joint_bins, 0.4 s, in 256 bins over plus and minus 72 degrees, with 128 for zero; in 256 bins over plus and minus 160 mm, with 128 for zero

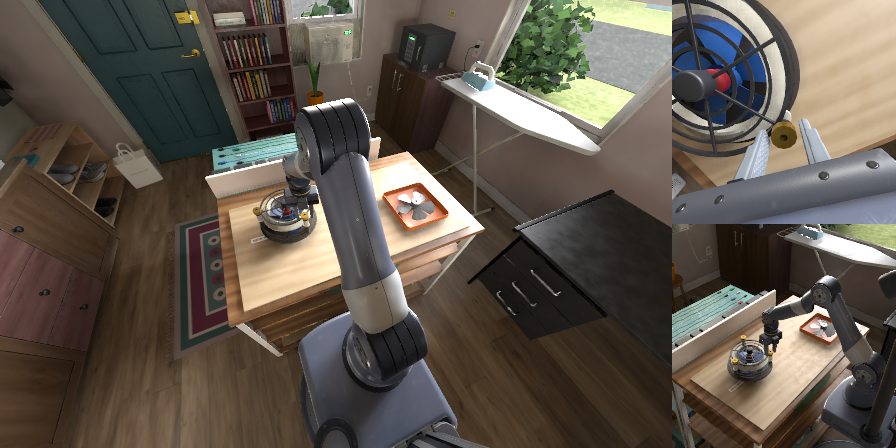R joints -4 46 80 0 54 15, 552 32 163, 0 0 -100, -20 -98 0, 39. Torso joints 578. Base. Head -22 52. Camera 11 126 797, 57 -23 -79, -37 -93 0

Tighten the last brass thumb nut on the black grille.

128 128 129 128 127 128 72 128 128 128 128 128 128
